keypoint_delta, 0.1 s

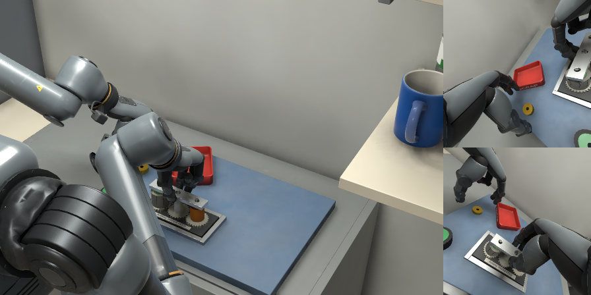R -76 797 954, 0 100 0, 53 0 85, 19, tips 17 28 123, 25 63 124, 6 64 124, -13 40 63. L -167 802 1099, 0 100 -1, -87 0 -50, 76, tips 17 -1 123, 28 -92 125, 6 -93 124, -13 -40 66. Camera 885, 1 59 81, 100 -1 0

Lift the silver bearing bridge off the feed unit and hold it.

R500492500508500513492500488t501513497i499492498m500492497r500500498 L500500500496500498504500502t500500501i500500500m500500500r500500500
